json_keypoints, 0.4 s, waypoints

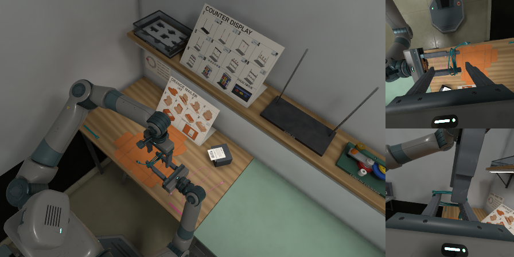R 520 9 1244, 1 100 1, 100 -1 0, 53. L 528 -18 1284, 0 -1 -100, 0 100 -1, 100. Base. Camera 137 -395 2308, 49 29 -82, 63 -76 11
{"right": {"points": [518.3, -110.5, 1243.5, 483.3, 9.8, 1244.1, 555.8, 9.1, 1244.3]}, "left": {"points": [528.7, -16.9, 1403.7, 528.3, 41.9, 1283.2, 528.2, -77.6, 1284.2]}, "base": [0.0, 0.0, 0.000]}

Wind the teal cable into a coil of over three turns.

{"right": {"points": [517.7, -108.0, 1244.3, 482.2, 12.4, 1244.5, 555.7, 11.6, 1244.8]}, "left": {"points": [528.2, -16.3, 1373.6, 528.2, 30.9, 1253.5, 527.9, -63.7, 1253.6]}, "base": [0.0, 0.0, -0.001]}
